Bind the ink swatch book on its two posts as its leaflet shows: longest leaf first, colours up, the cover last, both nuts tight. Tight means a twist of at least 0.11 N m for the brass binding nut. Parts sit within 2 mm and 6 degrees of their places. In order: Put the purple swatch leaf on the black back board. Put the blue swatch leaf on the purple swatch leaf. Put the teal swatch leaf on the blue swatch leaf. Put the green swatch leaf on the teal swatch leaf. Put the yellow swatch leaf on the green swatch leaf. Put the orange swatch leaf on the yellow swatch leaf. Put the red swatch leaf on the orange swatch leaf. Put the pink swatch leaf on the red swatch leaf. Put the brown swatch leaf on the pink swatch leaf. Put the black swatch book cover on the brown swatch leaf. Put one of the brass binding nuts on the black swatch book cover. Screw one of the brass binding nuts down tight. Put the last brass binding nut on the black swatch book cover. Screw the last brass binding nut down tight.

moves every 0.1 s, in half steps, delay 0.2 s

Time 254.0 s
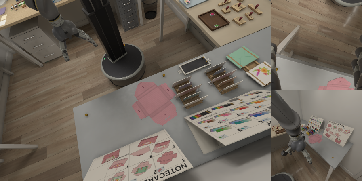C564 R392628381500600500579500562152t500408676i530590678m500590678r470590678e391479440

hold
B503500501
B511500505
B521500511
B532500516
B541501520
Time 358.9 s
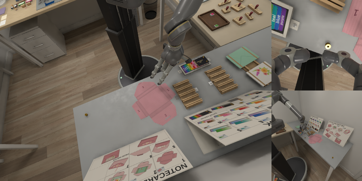C564 R524663359501600501420501440021t500476658i530625657m500520660r470624657e567528419

R477514494500554500500t500501500i500501499m500503501r500502499
R480512497500548500500
R483510497500540500500e503520492
R487508498500530500500
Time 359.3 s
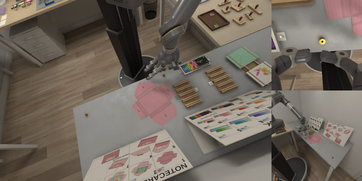C564 R518666358500600500402500482015t500478657i530625657m500517659r470624657e567533415

R490506498500522500500i500503497
R493504498500516500500i500503497
R496502499500508500500
hold
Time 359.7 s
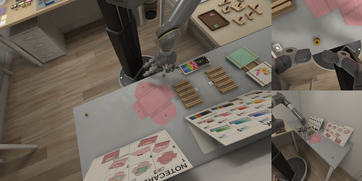C564 R515668357500600500400500509019t500478658i530623659m500520660r470625657e567536413

hold
R501514501
R503532503499500501500
R503542503
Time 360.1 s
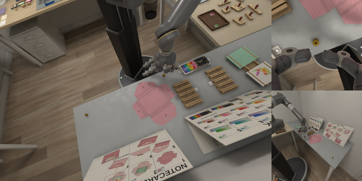C564 R514668357500600500401500511019t500478658i530622659m500520660r470625657e567536412

R503542503
R500534500
R499524501
R500512500
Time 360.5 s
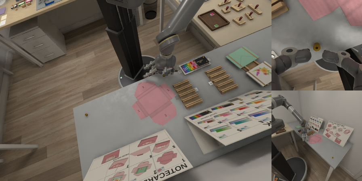C564 R515676358500600500401500511019t500478658i530622659m500520660r470625657e568543412

R501504501
R501500501500502500500
hold
hold
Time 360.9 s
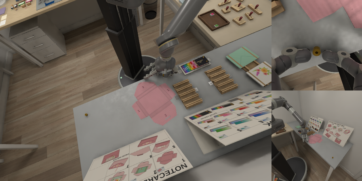C564 R515679358500600500401500511019t500478658i530622659m500520660r470625657e568546411

Rt500504500i500502498m500496500
Rt500505500m500495500
Rm500495500
Rt500504500i500503497m500495500
Rt500503500m500495500
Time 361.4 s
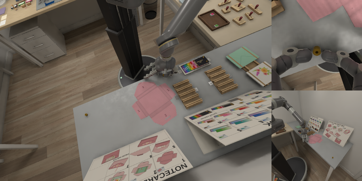C564 R515679358500600500401500512012t500481658i530621660m500517660r470625657e568546411

Rt500503500m500495500
Rt500500499m500498499r500499501
Rt500501498i500500499m500496497r500496504
R500500500500498500500i500497502r500493506
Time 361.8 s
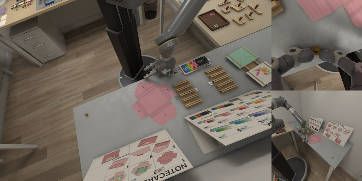C564 R515679358500600500401500512008t500483658i530621661m500514661r470625657e568546411

R500488500500494500500t500503498i500496503m500495498r500492506
R503478500501488499500m500496499r500494505
R510474504501472499500i500501499r500493505
R514472506500452500500m500496498r500493505e505478526
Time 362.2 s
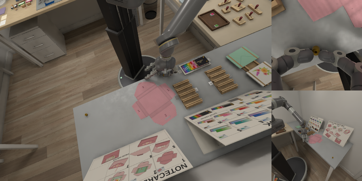C564 R515678358500600500400500510008t500482658i530614666m500513660r470619662e568545412

R523466509500432500500i500502498r500496503
R528462512500420500500t500503499r500496503
R530458510500410500500
R534462512500406500500r500499501
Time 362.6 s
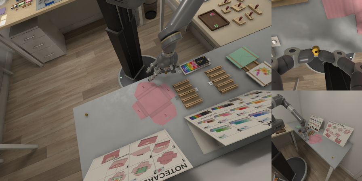C564 R519672359500600500403500475007t500482658i530610669m500513660r470611668e568539416

R541474516500404500500e498466535
R546486519500404500500r500502499e501476538
R552496519501404501500r500503498
R552500519501404501500
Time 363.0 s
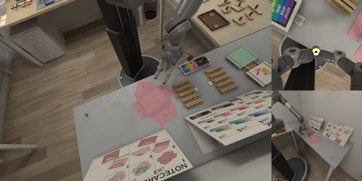C564 R526664362500600500443500418007t500482658i530608670m500513660r470611669e568529423

R553500521500404500500
R553500521500406500500e498484527
R556502521501404499500e498486524
R553502521501404499500e497486520
